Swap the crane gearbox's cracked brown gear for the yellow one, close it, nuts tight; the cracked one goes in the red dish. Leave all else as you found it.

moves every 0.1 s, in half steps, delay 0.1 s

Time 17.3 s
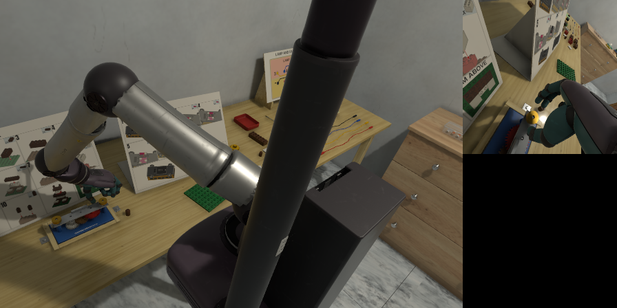C538 R424693429500600500576500565044t515517624i524576625m506576625r490540566l479539560e456573384

R503514500e500512521
R503514500e500512521
R503512500
hold
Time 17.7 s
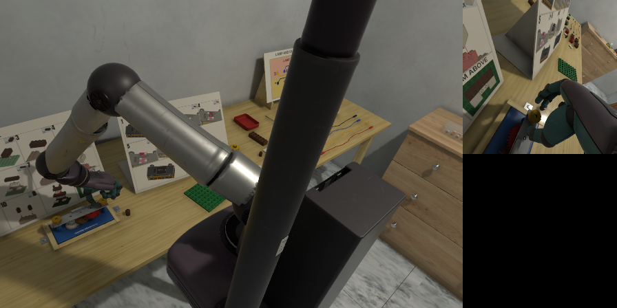C538 R424696429500600500576500565044t515517624i524576625m506576625r490540566l479539560e456575388

R503504500
R503502500
R503502500
R503502500
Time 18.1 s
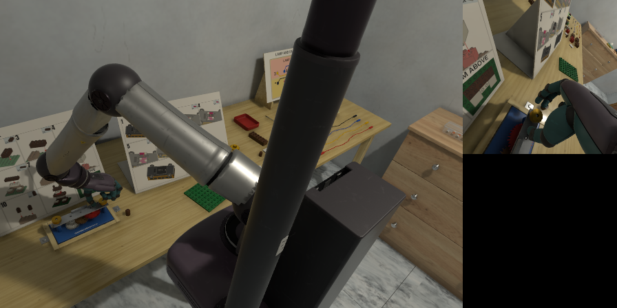C538 R424697428500600500576500565044t515517624i524576625m506576625r490540566l479539560e456575389

R503502500
R503502500
R503502500
hold
R503504500
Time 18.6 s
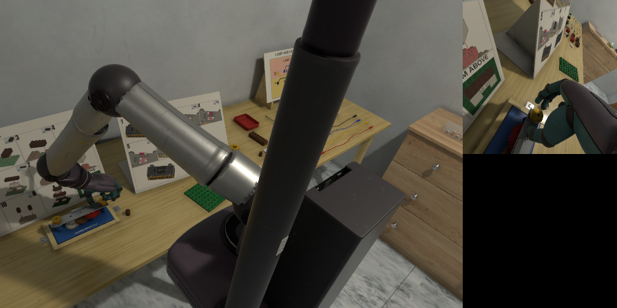C538 R424697429500600500576500565044t515517624i524576625m506576625r490540566l479539560e456576389

hold
R503498500
hold
hold
Rt500500501
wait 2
R501498498500504500500t500502500i500499500m500499500
R501494498498526499500t500505499i500498500m500498500e506514532
R501488498498554499500t501513497i500495499m500495499r500500498l500500498e514528566
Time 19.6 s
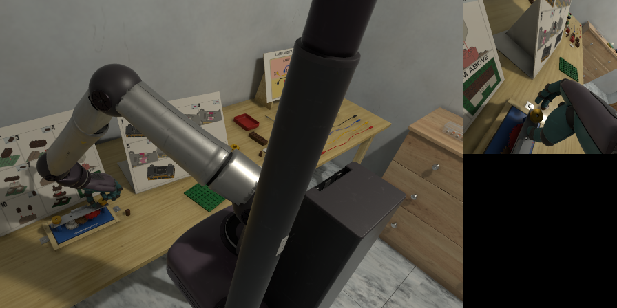C538 R424697429500600500576500565044t515518625i524576625m506576625r490540566l479539560e456576389

R501488498498586499500t501520496i499491499m500491498r500500497l501500497e524552603
R502490501500610500500t500496500i500501500m500500501r500500501l500500501e537572628
R503494503500624500500t499490502i500503501m500503501r500500502l500500502e547592640
R503496505500632500500t499486502e556598634
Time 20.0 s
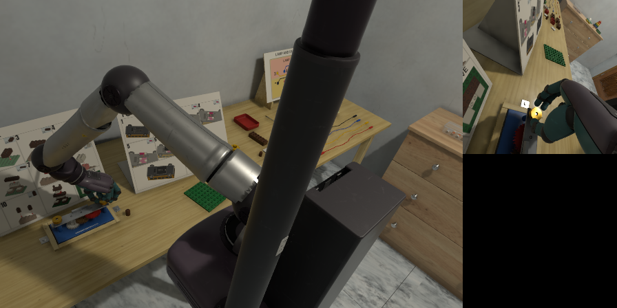C538 R424696428500600500594500534024t516531623i523570625m506570624r490540564l479539558e459581401

R505496504500636500500t500495501e563590619
R503498503498636499500t500499500e577586610
R503498500498636499500e583582605
R502498501497636500500t500501500e603580607
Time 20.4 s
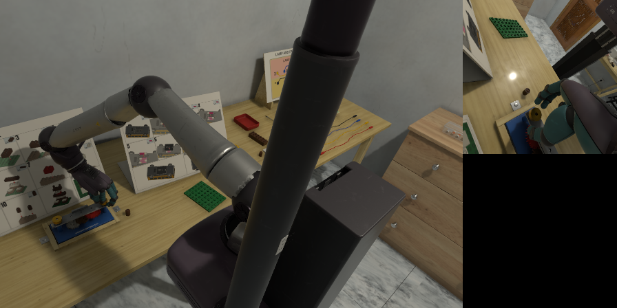C538 R424696428500600501590500457041t515519625i523574626m506574625r490540566l478539560e471598424

R503500503500636500500e619570601
R504500501500630500500e619552589
R503498500500596500500
R501498498499558502500
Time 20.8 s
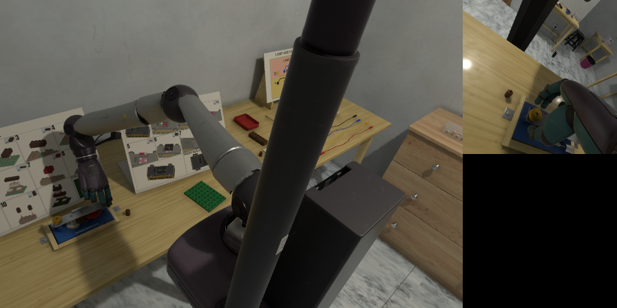C538 R424696429501600500548500412040t515519625i523574626m506574625r490540566l478539560e484606436

hold
hold
hold
hold
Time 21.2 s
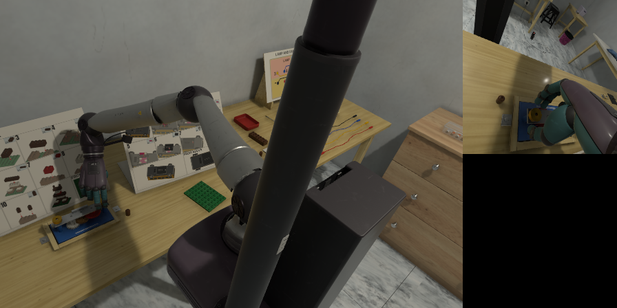C538 R424696428501600500525500403040t515519625i523574626m506574625r490540566l478539560e491607440

R504500498t500507500i500494500m500494500
R504502498500498500500t500513500i500488500m500488500
Rt500506500i500494500m500494500
Rt501507498i500496499m500497499r500500499l501500499
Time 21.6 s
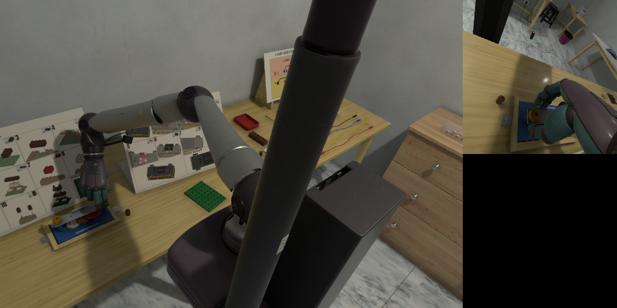C538 R424697428500600500525500403028t515525625i523568626m506568625r490540566l478539560e491607440

R503500500500498500500t501513496i499494498m500495498r500500497l501500497
R503500500500496500500t502520494i499490497m500491497
R503498500500492500500i499490497r500500497l501500497
R503498500500486500500r500500497l501500497
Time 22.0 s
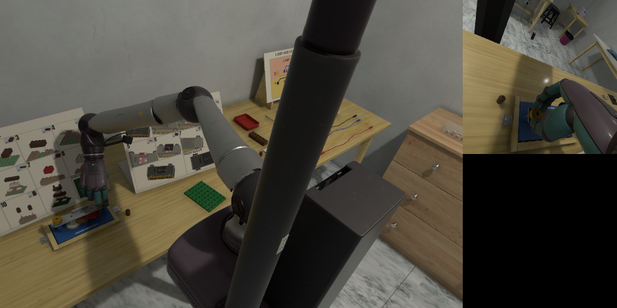C538 R424697428501600500526499403018t515531624i523565625m506564624r490540564l479539558e491607440

R503498500500474500500t501511497i499493499m500496499r500500497
R503496500500456500500r500500497l500500498
R503498500500422503500i499493498r500500497l500500498
R503498500500388503500m500495498l500500498
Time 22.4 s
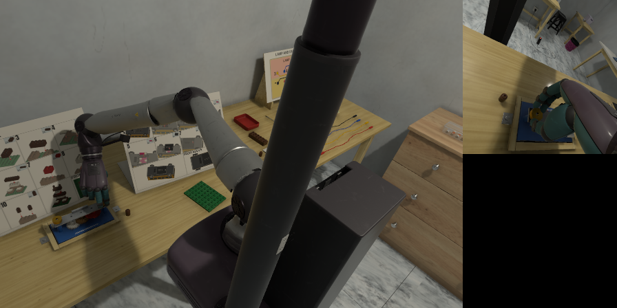C538 R424697428501600500537499407018t515531624i524564626m506564625r490540560l479539555e488608438

R503498500500362500500
R503498500500348500500r500501498l500501499
R503498500501344498500
R503498500501342498500
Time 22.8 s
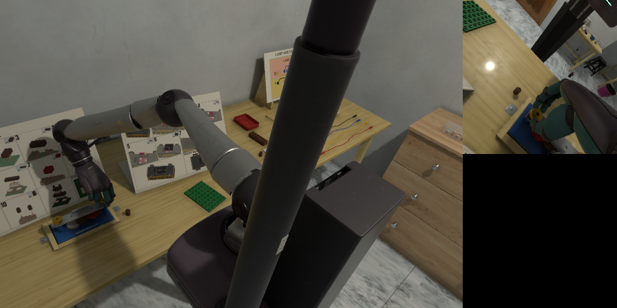C538 R424697428499600500585500448017t515531624i524564625m506564625r491540558l479540553e478607431

R503498500501342498500r499501499l500501499
R503498500501342498500t501514496m500495498
R504498498500342500500t502516495i499493498m500494498r499502499l500501499
R504498498500342500500t502518494i498492498m500493498
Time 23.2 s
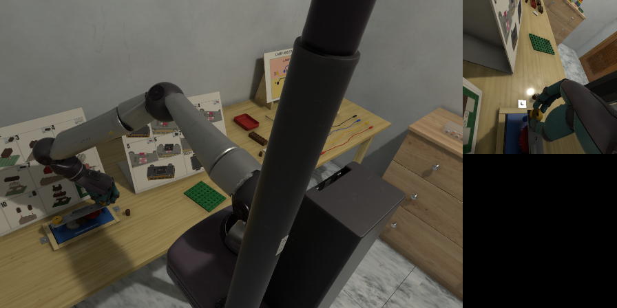C538 R424697428500600500596500529018t515531624i524563625m506563624r490541556l478541551e473599427

R504498498500342500500
R504498498500342500500
R505498497500342500500
R505498497500342500500e573436526
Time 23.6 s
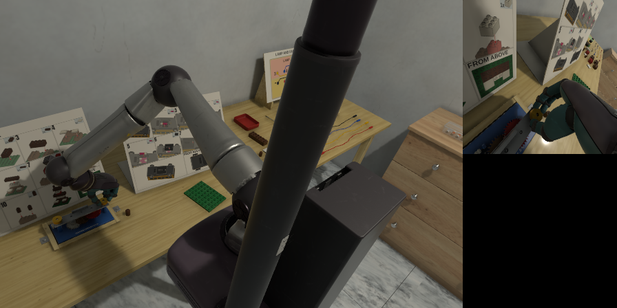C538 R424697428500600500542500591017t516531624i523563625m506562625r490543556l478542551e477588427

R507498498500342500500
R507498498499342502500
R508498499499342502500
R508500499499342502500e600474537
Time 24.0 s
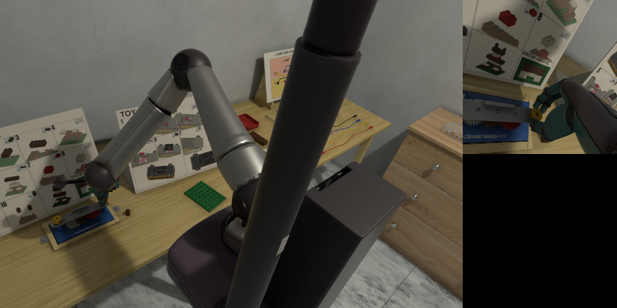C538 R424697428501600500461500592017t517531624i523563625m506562625r490543556l478542551e489578431

R507500501499342502500
R507498501499342502500t499518494i499491497m500494497
R506498502499342502500
R506498502499342502500
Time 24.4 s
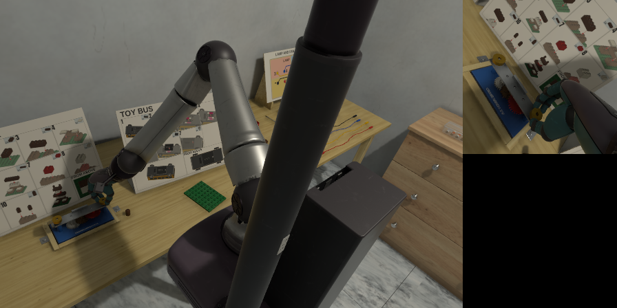C538 R424697428501600500405501532017t516531624i523564625m506563625r490543556l478542551e502574435

R506498502497342500500e498544520
R506498502497342500500
R503498503497342500500
R502498501497342500500e426574496
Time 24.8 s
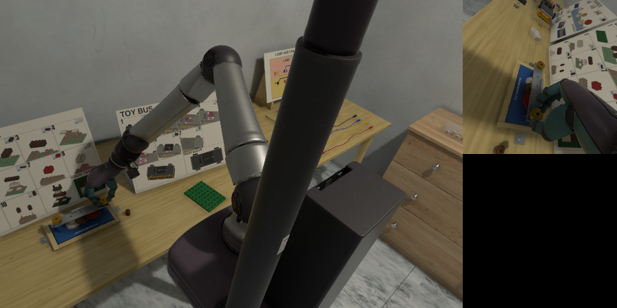C538 R425697428500600501419501442017t515532624i524563625m506563624r490543556l478542551e503581439

R500496503498342499500
R500496500498342499500
R500496500498342499500
R500498500498342499500
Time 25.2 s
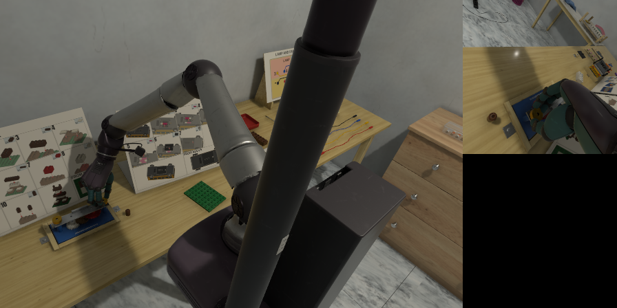C538 R425697428500600501479500402017t515532624i524563625m506564625r490543556l478542551e492589437

R500498500498342499500
R501498498498350499500
R501498498500390497500
R501498498500436497500
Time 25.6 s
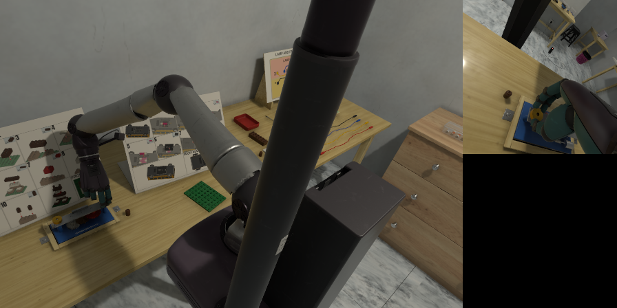C538 R424697429499600500559500419017t514532624i524563625m506564624r490543556l478542551e476597429

hold
Rt502514496i499493498m500494498
Rt502516495i499492498m500493497
Rt502517494
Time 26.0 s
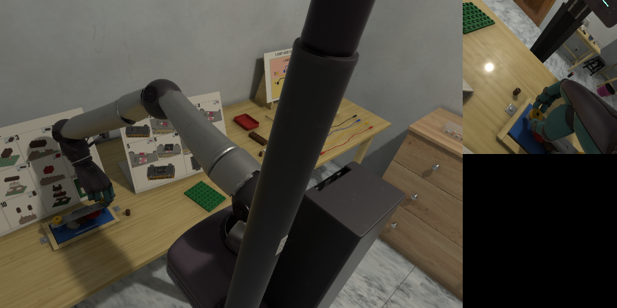C538 R424697428501600500579499439017t514531624i524563625m506563624r490543556l478542551e472598425

Rt501513496i499494498m500494498
R503496500t500504499i499498499m500498499
R503494500500510503500t500499500i500501500m500501500
R503494500500534503500t500497500i500503500m500504500
R501494498502562501500t500495500i500505500m500505500
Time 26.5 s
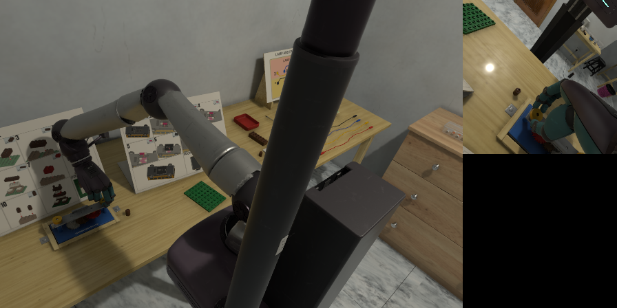C538 R424696428501600500579499439019t514530624i524564625m506564625r490543556l478542551e472598425

R501496498500598500500t501491500i500509500m500509500r500500503l500499504
R503496500500626500500t501493500i500507500m500506500r500499504l500499503
R503496500499644502500i500504500r500498507l501498506
R504496501499654502500m501500500r500499504l500499503
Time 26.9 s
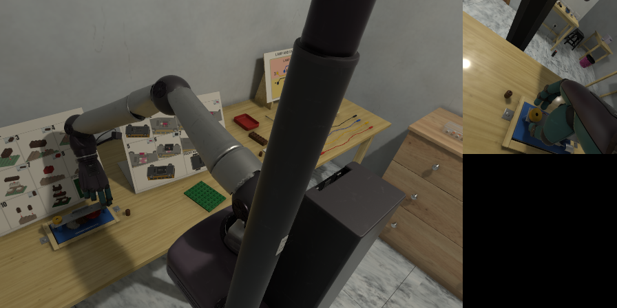C538 R424696428500600501547500412036t515522624i524572625m506572625r490542559l478541554e478596430

R503496500499656502500r500501503l500500503
R503496503497658500500r500500502l500500502
R503496503497658500500r500500502
R506498502499660502500l501500501
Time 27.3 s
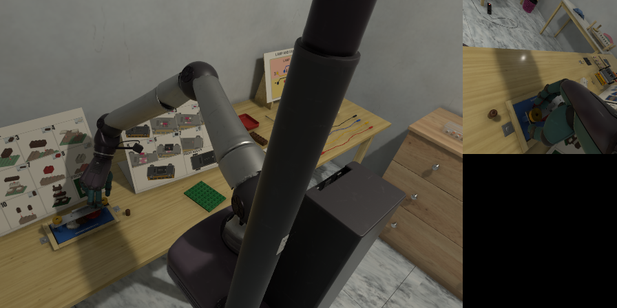C538 R424696428501600501469501405037t515521624i524573625m507573625r490542563l478540558e494587437

R506498502500660500500r500499501l501500501
R506498502500660500500r500499501
R506498502500658500500
R507498501502658501500r500500501e490468481
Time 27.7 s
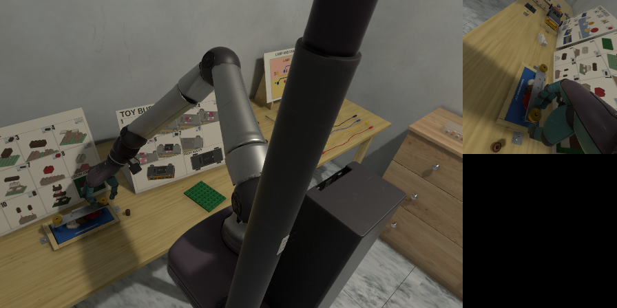C538 R424696429501600499408500460037t515521624i524573625m507573625r490541565l479539559e505577438

R510498498503658500500e466484478
R510500495504658498500e440498474
R509500492503658497500e417510467
R508502494503658497500e401524464
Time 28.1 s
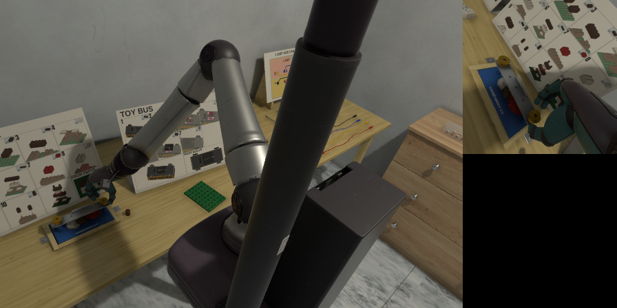C538 R424696429499600498409500541037t515521624i524573625m507573625r490540566l479539559e502573435

R507500492503658497500e397534460
R505500494501658496500e400546463
R504498493501656496500e408556465
R502498494501656496500
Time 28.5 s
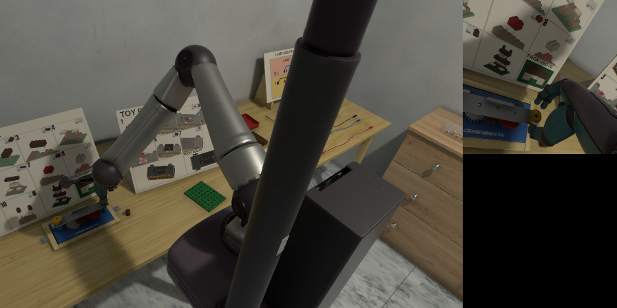C538 R424696429499600499469501595037t515521624i524573625m507573625r490540566l479539559e488577430

R502498494501656496500
R502498494500658497500
R501498496500658497500
R501498496498658499500
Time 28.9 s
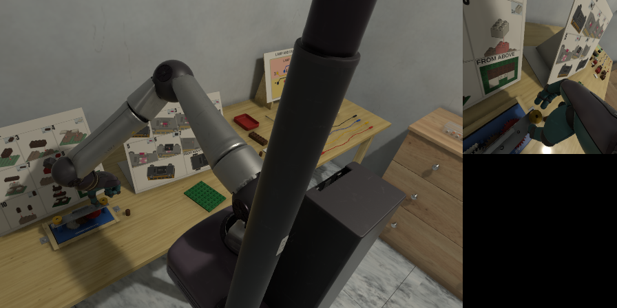C538 R424696429499600500550500587037t515521624i524573625m507573625r490540566l479539559e476587426

R500498497498658499500
R501498498498656499500
R501498498498656499500
R503498500498656499500
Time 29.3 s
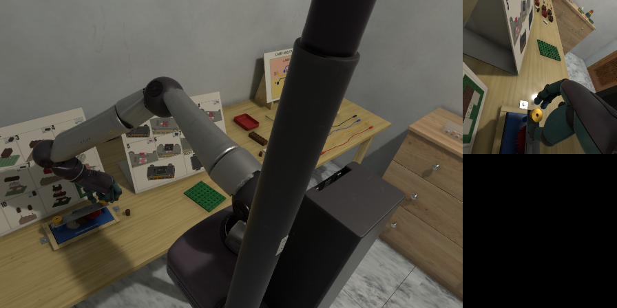C538 R424696428499600500598501521037t515521624i524573625m507573625r490540566l479539559e472598426

R503496500498656499500
R502496501498656499500
R502498501498656499500
R502502501497650500500e602520568
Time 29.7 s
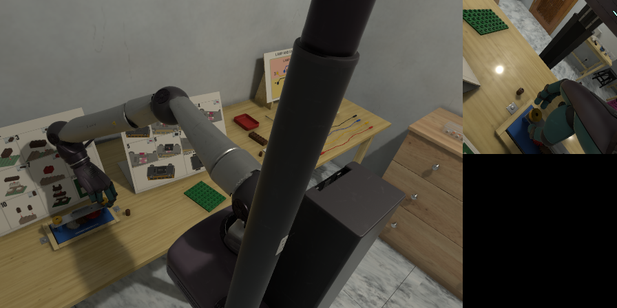C538 R424696428500600501582500442037t515521624i524573625m507573625r490540566l479539559e477605431

R503502500497612500500e592520556
hold
R501498498499528502500
R501498498
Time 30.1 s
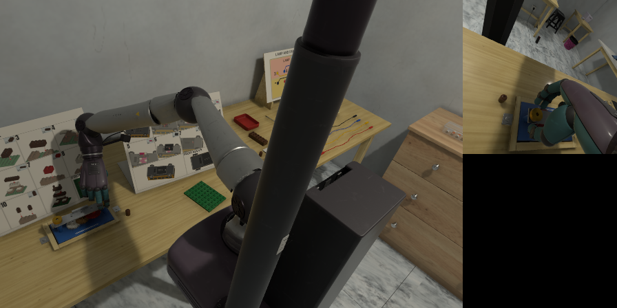C538 R424696428501600500529499404037t515521624i524573625m507573625r490540566l479539559e490608439

hold
hold
R503500500t500505500i500495500m500495500
Rt500503501i500496501m500498501
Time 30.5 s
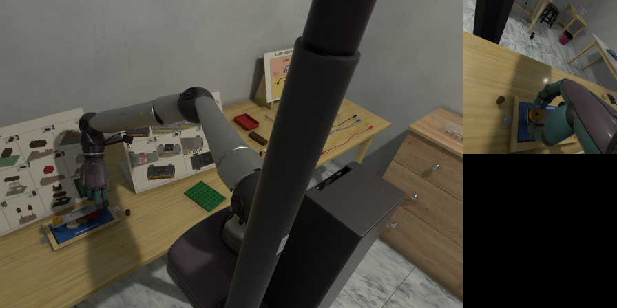C538 R424696428501600499525499403037t515521624i524573625m507573625r490540566l479539559e492608440

R503502500500498500500t500506500i499498500m500498500r500500499l500500499
Rt500503500i500496500m500496500r500499500l500499500
Rt500505500i500494500
R503498500500496500500m500496500r500500501
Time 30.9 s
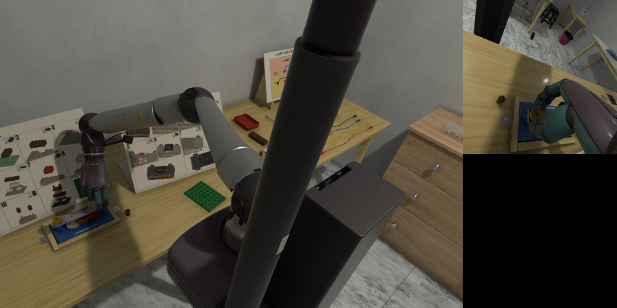C538 R424697428500600499526499403028t515526624i523569625m507569625r490540565l478539559e492608440

R503498500502492501500t500504500i500495500m500496500
R503498500502486501500t500502499i500497499m500499500
R501498498502474501500t500509497i499494498m499496498r500501498l501501499
R501496498500456500500t501516495i498491497m499493497r500500497l501500497
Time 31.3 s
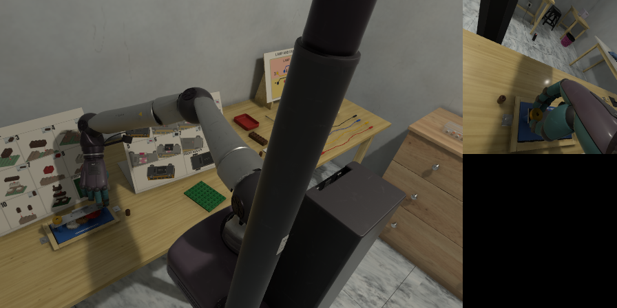C538 R424697428500600500529500404020t515529624i524564626m507565625r490540566l478539559e491608440

R501496498500422500500t501518494i498491497m500492497r500500497l501500497
R501496498500388500500i499490497m500492497r500500497l501500497
R501496498500362500500t500515495i499491497r500500497l501501497
R503496500500348500500t501517495i499490497r500500497
